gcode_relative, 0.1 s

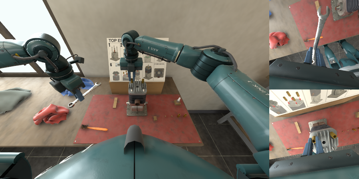R 521 16 259, 0 0 -100, 0 -100 0, 12. L 358 239 289, 1 1 -100, -51 -86 -1, 12. Base. Head 0 46. Camera 110 0 592, 70 0 -72, 0 -100 0

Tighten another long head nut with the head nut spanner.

T1 G91 G1 X0.0 Y0.0 Z0.0 A0.0 B0.0 C-12.6 S0.0
T2 G91 G1 X0.0 Y0.0 Z0.0 A0.0 B0.0 C0.0 S0.0
